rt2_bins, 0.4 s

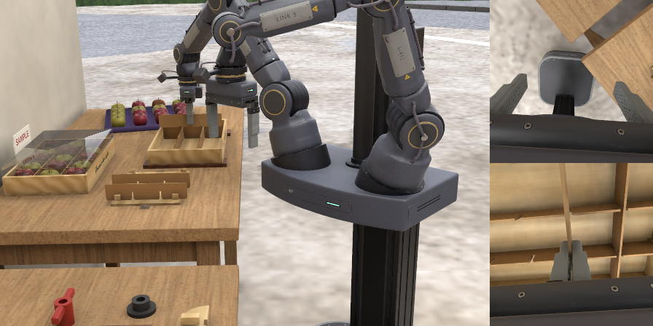R 39 -645 90, 1 0 -100, -71 -70 -1, 2. L 445 -9 233, 0 0 -100, 0 -100 0, 110. Base. Camera 1301 898 578, -67 -68 -31, -71 71 -3

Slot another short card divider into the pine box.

0 127 127 124 128 128 128 254 128 128 128 128 128 128 0 128 128 128
